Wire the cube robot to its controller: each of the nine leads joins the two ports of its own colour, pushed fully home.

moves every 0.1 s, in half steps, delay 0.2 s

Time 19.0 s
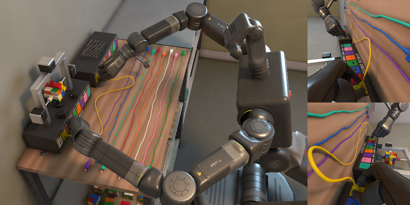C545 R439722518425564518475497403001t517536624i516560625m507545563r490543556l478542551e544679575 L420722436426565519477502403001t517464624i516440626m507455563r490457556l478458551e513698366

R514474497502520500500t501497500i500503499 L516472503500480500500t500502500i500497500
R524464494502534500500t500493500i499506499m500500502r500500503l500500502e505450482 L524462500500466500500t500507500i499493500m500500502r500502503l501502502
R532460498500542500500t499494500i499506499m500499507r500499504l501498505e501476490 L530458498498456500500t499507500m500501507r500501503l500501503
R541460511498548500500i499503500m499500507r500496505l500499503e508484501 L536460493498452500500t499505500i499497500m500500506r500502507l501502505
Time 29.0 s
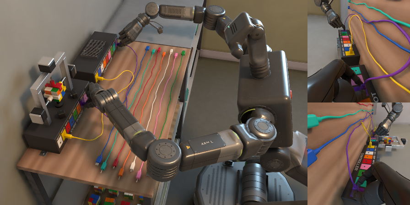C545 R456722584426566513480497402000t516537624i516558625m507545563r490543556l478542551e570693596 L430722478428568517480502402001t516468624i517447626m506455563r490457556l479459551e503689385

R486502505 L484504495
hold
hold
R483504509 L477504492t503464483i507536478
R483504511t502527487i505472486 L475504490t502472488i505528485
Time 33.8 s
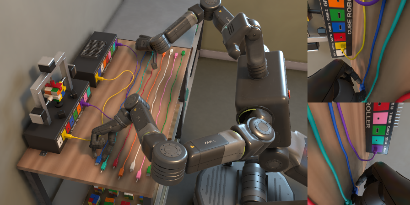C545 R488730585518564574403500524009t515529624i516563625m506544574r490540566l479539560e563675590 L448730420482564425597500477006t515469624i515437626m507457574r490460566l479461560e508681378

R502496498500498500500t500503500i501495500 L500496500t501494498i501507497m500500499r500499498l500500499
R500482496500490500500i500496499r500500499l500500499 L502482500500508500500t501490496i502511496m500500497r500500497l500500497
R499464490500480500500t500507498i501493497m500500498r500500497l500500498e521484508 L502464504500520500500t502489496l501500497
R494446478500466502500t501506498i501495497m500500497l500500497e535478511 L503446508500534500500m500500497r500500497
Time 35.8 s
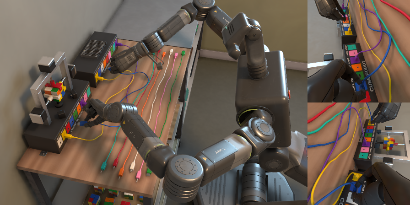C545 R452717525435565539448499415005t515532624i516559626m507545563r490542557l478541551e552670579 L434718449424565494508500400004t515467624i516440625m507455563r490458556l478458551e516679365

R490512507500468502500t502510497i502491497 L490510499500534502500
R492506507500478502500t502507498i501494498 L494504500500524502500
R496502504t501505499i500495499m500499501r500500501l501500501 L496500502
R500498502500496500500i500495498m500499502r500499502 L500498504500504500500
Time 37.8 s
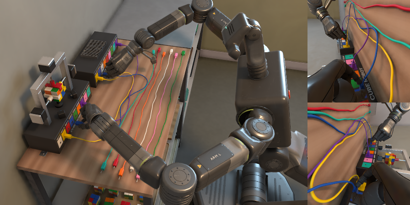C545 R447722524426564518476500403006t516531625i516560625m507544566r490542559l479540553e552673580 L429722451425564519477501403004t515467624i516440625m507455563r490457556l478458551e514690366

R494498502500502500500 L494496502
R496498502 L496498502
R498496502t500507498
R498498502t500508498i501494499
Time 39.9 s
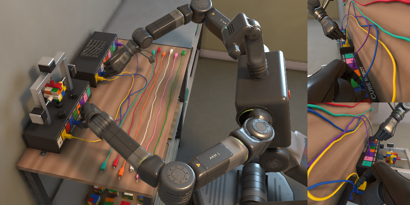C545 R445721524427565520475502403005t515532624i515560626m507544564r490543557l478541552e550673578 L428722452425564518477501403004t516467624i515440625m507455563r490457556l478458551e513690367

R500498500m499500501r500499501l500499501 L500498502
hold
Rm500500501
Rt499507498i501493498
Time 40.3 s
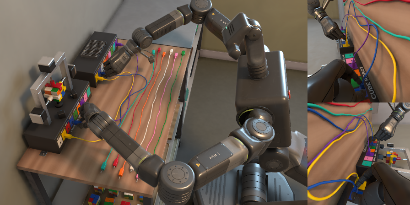C545 R445721524427565520475502403005t516532624i515560626m506544566r490542559l478541553e550673578 L428722452425564518477500403004t516467624i516440625m507455563r490457556l478458551e513690367

R502500502500498504500t500513496i502487496 L500498500498504500500t500481493i503519493m500500501r499500501l500500501
R502502504499496510500t501522492i504478491 L500498498498508502500t502469487i506529486
R504502504499494510500t503532486i506469484m500500499r499501499l500501499e505512510 L502498498498508502500t503466484i507533483
R502500502498496506500t504535483i507466481m500501498r499501498
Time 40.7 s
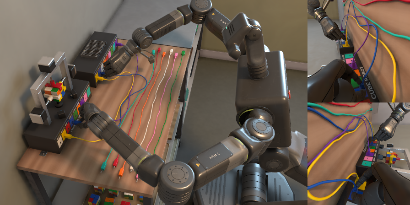C545 R445721524425564519476501403004t516533624i516559626m507544566r490541559l478540554e550673578 L428722452425564519475500403003t516466624i516440625m507455563r490457556l478458551e512690367

R500498502m500500497l501501498 L500498502500502502500m500499499r500500499
R498498502t504531486i506470485m500501498r500501498l500501498 L498498500
R496500504t504534484i506467482m500500498 L494500500t503467484
R492502507 L490500501
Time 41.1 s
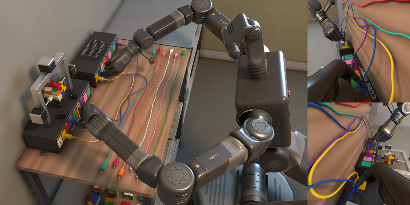C545 R445721525423561517478500402003t515534624i516559625m507544564r490542557l478541552e551674580 L427722452425563521473499404003t516465624i516440625m507455563r490457557l478458551e512691367

R490500507 L490500501
R492500507
hold
L492500501
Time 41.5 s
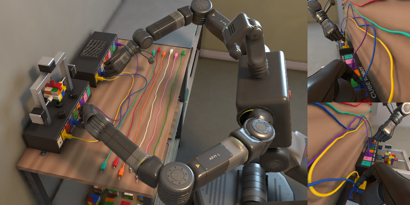C545 R444721525423561517478500402003t516534624i517559625m507545563r490543556l478542551e550676580 L427722452425563521472499404003t516465624i516440625m507455563r490457556l478458551e512692368

hold
hold
hold
hold
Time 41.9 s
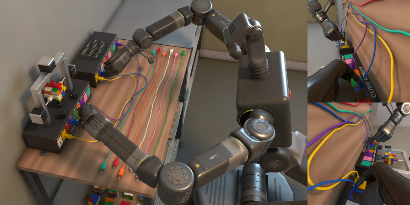C545 R444721525423561517478500402003t516534624i517559625m507545563r490543556l478542551e550676580 L427722452425563521472499404003t516465624i516440625m507455563r490457556l478458551e512692368

R492500507504500500500t503534483i506466481r500500499 L492500501494500502500i507534482l500500499
R489502509506500500500 L488500501492500503500
R487502511494502502500 L486500499506498498500
R487502513480504506500 L486500497520496494500t502466483i507535481r500499500
R487504513488504503500 L484502497512496497500e500510500
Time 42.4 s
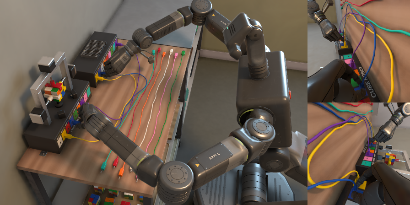C545 R444721525423561518479501402003t516534624i516559625m507545563r490543556l478542551e550676580 L426722452425563520472497404003t516465624i516440625m507455563r490458556l478458551e511691369

R487502511504502500500 L484500499496498502500e497490508
R487500509510500499500 L486498499490500505500
L486502499
hold
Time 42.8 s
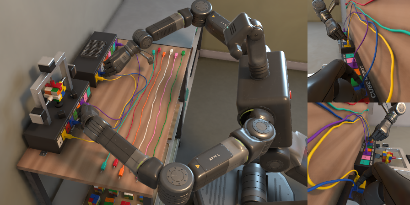C545 R443721526423561515478495403003t517534624i516559626m507545563r490543556l478542551e550679581 L426722452426564523473503404002t516465624i516440625m507455563r490457556l478458550e511693369

Rt503534483i507464480
hold
hold
hold
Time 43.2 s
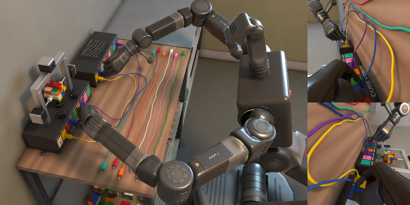C545 R443721526423561516478498402003t516534624i516559626m507545563r490543556l478542551e550678580 L425722452426563522472500404002t515465624i516440625m507455563r490457556l478458550e511692369

R500498504t502527488i505470485 L496498500t502473488i505529486r500500499
R506498500502502500500t501520493i504478491m500501499 L502498502t501481493i503521491m500500499
R506500494504504494500t500513496i502484494 L505498508500494500500t500487496i502515495
R503500488505506490500t500509497i500488496 L505498512500492500500t500491497i502511496
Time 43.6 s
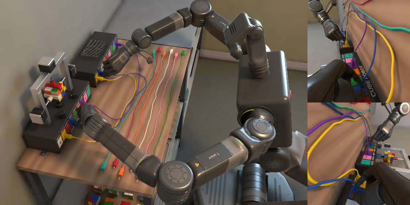C545 R443721526422561516478498402003t516534624i516559626m507545563r490543556l478542551e550678580 L426722452426563522472500404003t515465624i516440625m507455563r490457556l478458550e511692369

R503500490505502492500t499508498i498491497 L503496512t500493498i501508498
R502498494502498498500t500506498i500494498m500499501 L500498506500500502500t499494498i501506498m500500501r500500501l501500501
R504500498500492502500t501506499i501496499m500499503r500500501l501500501 L500498504500508502500t499495499i500503500m499501502r500501502l501500502
R504500500500486502500t501505499i501497499m500499504r500499503l501499502 L502498502500514504500t499495499i501502500m499501504r500501503l501501503
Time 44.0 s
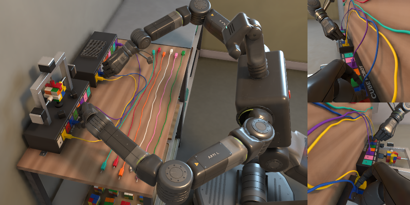C545 R443722525426564520476502403006t516531624i516559625m507546562r490543556l478542551e549674578 L426722453425564519476500403005t515468624i516441625m507455562r490457555l478458550e511690369

R506500502500480504500t500505499i500498499m499499504r500499504l501499503 L502498500500520504500t499496499m500501504r500501503l501501503
R506500502500476506500t501505499m499499504r500499504l501499503 L502500500502524506500t499496499i500501499m500501504r500501503l501501503
R506500502501474508500t501504499i500499500m500500504r500499503l501499503 L504500500502526506500m500501504r500501503
R506498504501474508500t501504499m500500503r500499502 L504500498502526506500t499497499l500501502
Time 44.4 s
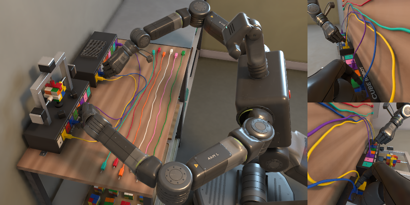C545 R443722525424563514484502401006t516530625i516559625m507544566r490542558l478541553e549680580 L426722453426562525468500405006t515469625i516440626m506456565r490458558l478459553e511693369

R506498504501474508500m500500503r500499502l500499502 L504498498502526506500m500500503r500501502l500501502
R506500502498474506500t500504499e496542502 L504498498504526506500
R504500502498474506500r500500502 L506498498504526506500i500502500r500500502e489514517
R504500502498474506500m500500501l500500501 L504500498502526504500m500500501l501500501
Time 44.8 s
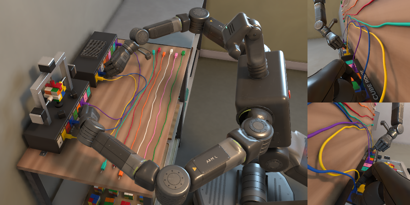C545 R444722525419559501501502400007t516530625i516560626m506544570r490541562l479540556e550690583 L426722452429559538453500412006t515469624i515439625m506457569r490459562l478460556e510698370

R504498502500474504500 L504498498502526504500i500501500m500500501r500500501
R506498502500474500500t500504499 L504498500500526502500
R504498500500474500500m500500501 L504498498500526500500t500497500m500500501
R504498500500476500500 L504498500500524498500
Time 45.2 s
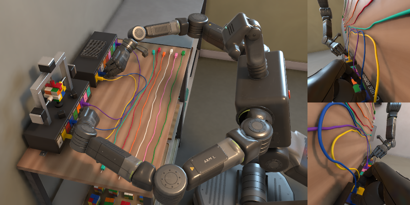C545 R444722525418556486518501402007t515529625i516559626m506543571r490541563l478539557e549697583 L427722452435556551438500421006t515469624i516440625m507457571r490459563l479461557e509700373

R504498498500484500500 L504498502500518500500
R504498498 L504498502500508500500
Lr500500501l500500501
Rl501500501
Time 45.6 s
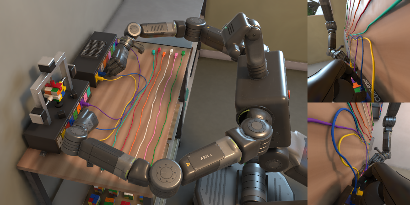C545 R445722525421556474532501405007t516529625i516558625m506543572r490541563l478539557e547699580 L427722452443555561427500431007t515470625i516440625m507457572r490459563l479461557e506701378

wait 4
R502498498502492500500
R502498498502488500500
R504498498500490500500
hold
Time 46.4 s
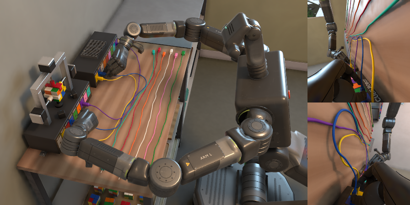C545 R445722525422556472534502406008t515528625i516558625m506543572r490541564l479539558e546700580 L427722452443555561427500432007t515470625i516440625m507457572r490459564l479461558e506701379

R502498496500498500500
hold
hold
hold
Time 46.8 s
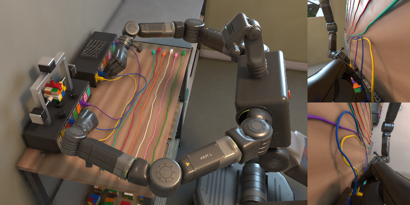C545 R445722525423556469539501408008t516528625i516558625m506543572r490541564l479539558e545700579 L427722452443555561427500432007t515470625i516440625m507457572r490459564l479461558e506701379

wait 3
R504498500t500507499i500498499r500500501 L502498500t500494499i500502500
R504498504t500511498i501494498m500500499r500500499l500500499 L502498496t500490497i501506498r500500499l500500499
R502500506502502500500m500500498 L500498494498498500500m500500499r500500498
R499500508502506500500i501494498r500500498l500500498 L500498494498494500500t500490497i501508497m500500498r500500497l500499498
R498498506500520500500t500511497i501492497m500500497r500500498l500501498 L500498498500482500500t500490497i501509497m500500497l501499498
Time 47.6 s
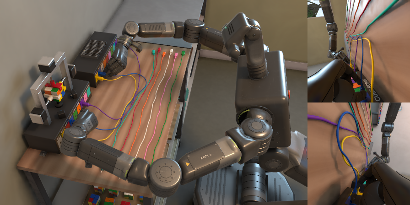C545 R445722525423556468539501408006t516530625i516558625m506543572r490541564l479539558e545700579 L427722451444555561427500432004t515468625i516441625m507457572r490459564l479461558e506701379

R498498504500532500500t500511497i501491497m500500497r500500497l501501498e520484521 L502498500500468500500t501489497m500500497r500500497l501499498e519496462
R498498504500540498500t500508498i501492498m500500497l501501498 L500498502498460498500t501489497i502510497m500500497l500499498
R494498506502540498500t500509497i501490497m500500497r500500497l500501498 L496496502498460496500t501488497i502511497m500500497r500500497l500500498
R489500511502540496500t500510497i502488496m500500497l500500498 L488500503498464494500t501488496i502512496m500500497l500500498
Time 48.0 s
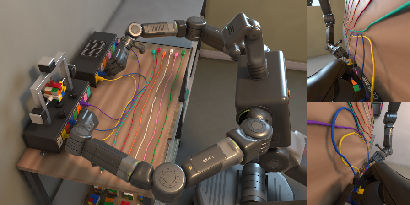C545 R445722526420556480525502403002t516534624i516558625m506544568r490541561l479540555e548699581 L427722450436556552437500422001t515465624i516441625m507457569r490459561l479460555e508701374

R483500515502536494500t501512496i503485495m500500497r500501497l500500498 L480500502498468494500t501488496i502514495r500499498l500499498
R481500517500526496500t501512496i503483494l500501498 L478500500498478498500t501487495i502515494m500499498
Rt501512495i503482493m500501498l500501498 Lt501487495i502517494r500499499l500499499
Rt500512495i502480492r499501499 L480504496t501486495i502518494m500499498r500499499l500500499
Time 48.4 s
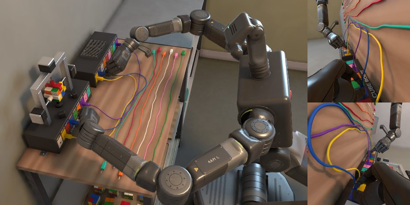C545 R445721527420560499502502400000t516538623i517559626m507544565r490541558l479541553e550692583 L427722451428560536455501410000t516462623i517441625m507456565r490459558l478459553e511698370

Rt500513495i502479492 Lr500499498
R481504519 Ll500500499
Rr500501499
R479504518t501511496 L478504496
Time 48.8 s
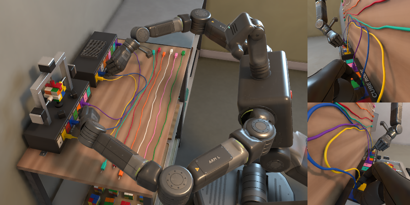C545 R445721527420560501500501400000t516540622i515560626m507545563r490542557l478542551e550691583 L427722450428560535457501410000t515461623i516441625m507455563r490457556l478459552e511697369

R485502511t500509497i503481493r500501500 L486502499t502488496i503516494r499500501
R498500498502508502500t500501500i502490497m500501503r500499504l500500503 L500500502t500497498i501508497m500499503r499500503l501501503
R503498490502512500500t499492502i500501499m500497506r500497508l501497505e506464500 L509500507498494500500t500506501i500498500m500503506r500502508l501503505
R503498486500518496500t499489502i500505500m500499506r500498505l501498504e499452492 L511500511498490498500t500509501i499494500m500501506r500501506l501502504
R503496486500522494500t499490501i499507500l500499503e495442482 L509496511498482496500t500508501i499492501r500501503e500472498
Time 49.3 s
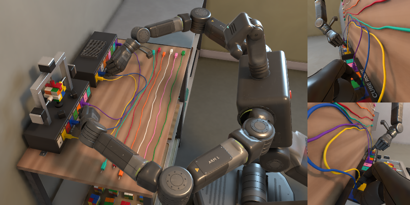C545 R445721526420560503498502400000t516539623i516559626m507545565r490542558l478541553e551690584 L427722451427559534458501409000t515463623i516442625m507455565r490458558l478459553e511697369

R503494488499526492500t499492501i499507501m500500502r500500502l500500502 L509494509498476494500t500506501i499493501m499500502r500500502l500500502
R507482491500528494500t499496500m500500502r500499503 L510482505498472494500t500505500m499500502r500500502
R512476493500530498500t500499500i500501500l500500502 L514476501498472496500t500501500i500499500m500500502
R516474495500530500500t500501500m500500502r500500502 L516472501500472500500m500500502r500500502l501500502e510448497
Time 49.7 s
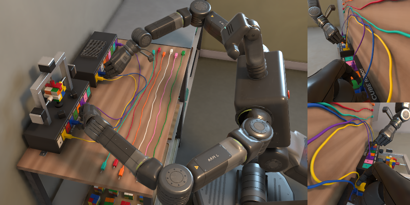C545 R445721525424563515482502402012t515527624i515565626m507543570r490541563l478539557e551679581 L428722452426562524470500405012t515472625i515434625m506457570r490459563l478461557e512693367

R520474496500532498500m499500502l500500502e506440471 L518472499500470500500i500501500m500500502e514442497
R522476498498532498500m499500502l501500501e503474488 L522474496500468500500t500499500m500500502e512438501
R530476504498538500500m500500502 L528474494500464498500m500500502r500501501l500500501e512450499
R543470515498544502500 L537470485500458498500e515464493
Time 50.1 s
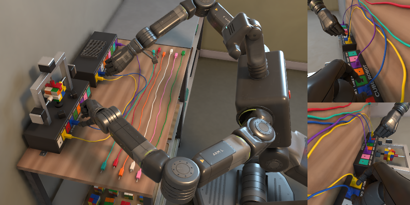C545 R448716524429564530463503407012t515527625i515566625m506543572r490540566l478539559e552663575 L431717451423563508489500401012t515473624i515434626m506457572r490459566l479461559e515683366

R560466529498548502500 L544468471500452498500
R574470550500552502500 L547470456502448500500
R583480568500552500500 L546480444502446500500
R587492586500554500500e546490529 L541490437500446500500
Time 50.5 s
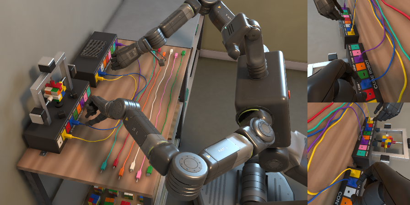C545 R457711529440564548438501422012t515528625i515566625m507543574r490540566l479539559e555661577 L438712446424564486518499402012t515472624i515434626m506457574r490460566l479461560e519675364

R586500598498554500500e551496532 L537496433500446500500
R586506606500554500500e547520543 L535502429500448500500
R585514610500554498500 L531510427500448500500
R579522610500554498500 L525518430500448500500
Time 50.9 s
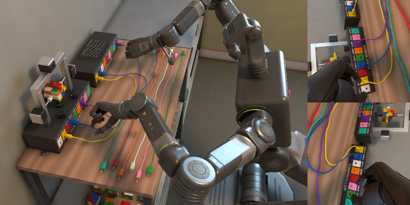C545 R474710547460563566414500448012t515528625i515566625m507543574r490540566l479539559e565659583 L446710433434564461551501414012t515472624i515434626m506457574r490460566l479461560e522674360

R570530605500554498500 L521528434500446498500
R557534588500554498500e513516513 L516534445500446498500e481498517
R543536569500552498500e492506499 L509534457498448498500e473492534
R530534552500554498500 L504530470498448498500e465490545
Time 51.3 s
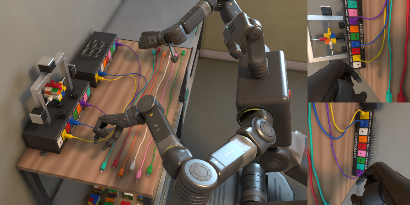C545 R489714568485564576402499482012t515528625i515566625m507543574r490540566l479539559e573664591 L452714419451564441578501437012t515472624i515434626m506457574r490460566l479461560e523675359

R519530537500550498500 L500526480500450498500
R510520521500540498500 L501520488500460500500
R507514514500528500500 L502514494500472500500
R504504506500514500500
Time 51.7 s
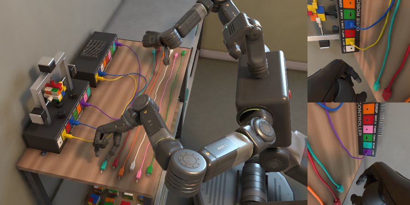C545 R495720578512564576401500516012t515528625i515566625m507543574r490540566l479539559e570665590 L453720413475564428594500467012t515472624i515434626m506457574r490460566l479461560e518674365

L502498500
hold
hold
hold
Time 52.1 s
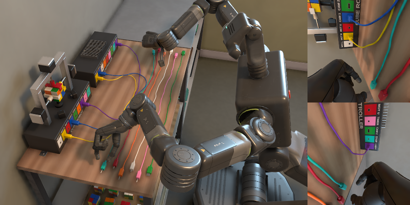C545 R496721579519564574403500525012t515528625i515566625m507543574r490540566l479539559e567666588 L454722412481564426597500475012t515472624i515434626m506457574r490460566l479461560e515674369

hold
R500498500
L502498498
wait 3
R502504496500486500500t500502500i500498500 L500502500t500498500i500502500
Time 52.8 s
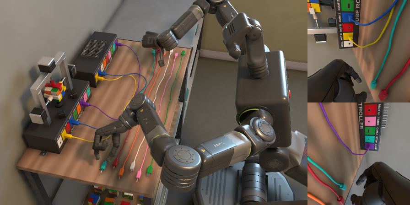C545 R496722579519564574403500525012t515528625i515566625m507543574r490540566l479539559e566666588 L453722412481564426597500475012t515472624i515434626m506457574r490460566l479461560e515674369

R504510494500472500500t501507499i501494499m500500499r500500499l500500499 L500508500500498500500t500494499i500507499m500500499r500500498l500500499
R507520491500462500500t500503499i500498499m500501500r500500501l500500501 L500518500t500498499i500503499m500499500r500500499l501500500
R509526491500464502500t500499500i499500500r500500501e539542535 L502526500t499500500i500499500
R505532492500472500500t500497501r500500501l500500501 L502532500t500502501r500500501l500500501
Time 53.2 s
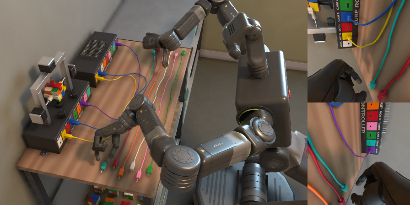C545 R496723578510564576401500513007t515531624i516563625m507543574r490540566l479539559e569667590 L453723412481564426597500476007t515469624i515438625m506457574r490460566l478461559e515675369

R500532496498484500500t500501501i500500501 L502532500t500500501i500501501
R496522498t500505500i501495500 L500522500t500496500i500504500
R496512498500498500500t500506500 L502512498t500494500i500506500
Rt500506500i500494500 Lt500494500i501506500
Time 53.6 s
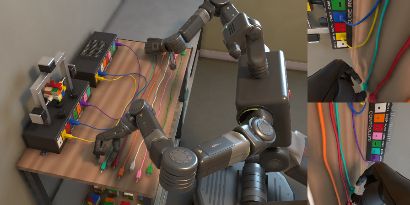C545 R495729577498564576400500496009t515530625i515564626m507544574r490540567l479539560e574673595 L453729412482564425597500476008t515470625i516437626m506456574r490460566l478461560e513677370

Rt500505500i500495500 L502500500t500495500i501505500
Rt500503499i500497499r500500499 Lt500498499i500504499
R500496500t501507497i501493497m500500498r500500498l500500498 L502498500t501494498i501508497m500500499r500500498l501500498
R500482500500492500500t501511496i502489496m500500497r500500497l501500497 L502482502500508500500t502489496i502511495m500500497r500500497
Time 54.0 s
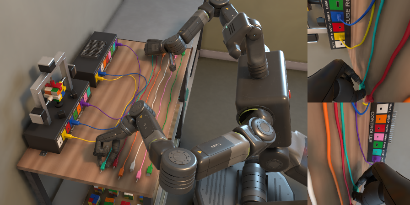C545 R495730577497564577400500496002t515535625i515560626m507544574r490540567l479539560e573674595 L453730412481564426597500476002t515466625i516441626m506456574r490460566l478461560e513678370

R498464498500484502500r500500497 L503464508500518500500t502488496i502511496l501499497e515480485
R498446498498474502500t501512496i502489496m500500497r500500497l501501497 L504446520500532500500t502487496i502511496m500500497r500500497l501500497
R494442498498468500500m500500497r500500497 L507440534500540500500t501488496m500500497r500500497l501500497
R486440499500464500500m500500497r500500497l500500498 L504440556500544500500i502512496m500500497r500500497l500500498
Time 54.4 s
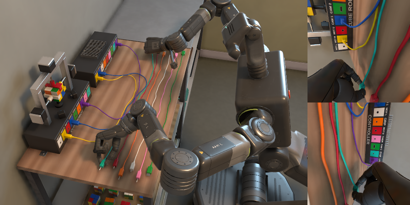C545 R494726576492564576401500489001t515535624i516559625m507544571r490540563l479539557e576674596 L453726413476564427595500468001t515465624i516442625m506456571r490460564l479461557e514677368

R478444498500462500500m500500497r500500497l500500498e541496509 L502444576502546502500m500500497r500500497l500500498
R470456496500462502500e531496506 L500456600502546502500
R465468495498462502500t501511497m500500497r500501497l500501498 L501468614502546500500m500500497r500499497l500499498
R459482493498462502500 L500482626500546500500e472482554
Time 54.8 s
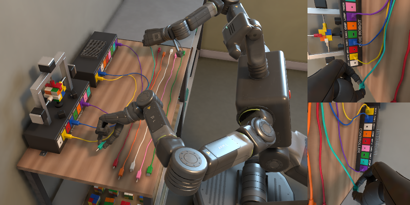C545 R490715576474565572406500465001t515536624i516559625m507544568r490540560l479540554e585673599 L452715425455564438581500442001t515465624i516442625m507456568r490460560l479461554e518673366

R457492493498462500500m500500497r500501498l500501498 L500494632500546500500e469486563
R455498493500462500500 L498498635500546500500t502489497m500500497r500499498l500499498e467492569
R456498495500460500500m500501498r500501499l500501498 L496498633502546500500e471496564
R454502496500460502500 L494502627502546500500
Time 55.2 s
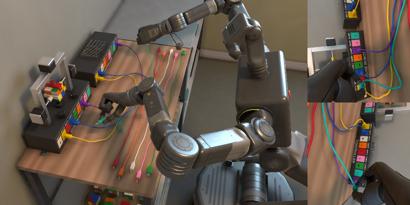C545 R481713574456565562418500443001t515536624i516559625m507544565r490541557l478541552e588674599 L451713451438564454559500420001t515465624i517442626m507456565r490459558l479460553e513669376

R454504498498462502500 L489506619502546502500t503488496m500499499r499498499l500499499
R452514498500462502500r499501499e472516498 L482514608502546502500
R452518502500462500500e470520498 L477520590504546502500
R458524503500462500500 L475524568502548500500
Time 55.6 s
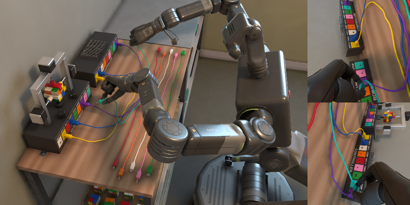C545 R471714573441565548436499423001t515536624i516559625m507545563r490542557l478542551e586674599 L448714477427564475532500405001t515465624i517442625m507455563r490458556l478458551e507669388

R464520507500462502500 L477526544502546500500
R474522506500460502500 L480526524502548500500
R480520506500462502500 L481524508502544500500
R488516503500468502500 L484516499502538500500
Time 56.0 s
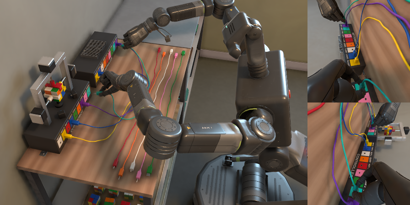C545 R462718574431565532457499410001t515536624i516559625m507545563r490542556l478542550e580679599 L443719491424565500501501400001t515465624i517442626m507455563r490457556l478458551e504673394

R492510501500476502500 L490508497502528502500e500504496
R496502500500486502500 L494502496e498506500
R496500498 L496502498e496508504
R498496498 L498498500500502500500e496506506
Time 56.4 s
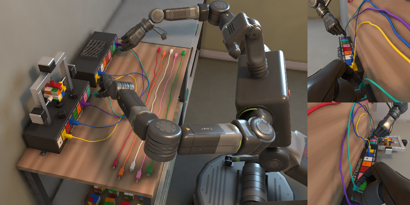C545 R459722574426565517475498403001t515536624i516559625m507545563r490542556l478542550e576688599 L440722493426564518478502403001t515465624i517442626m507455563r490457556l478458551e504674392

hold
hold
hold
hold
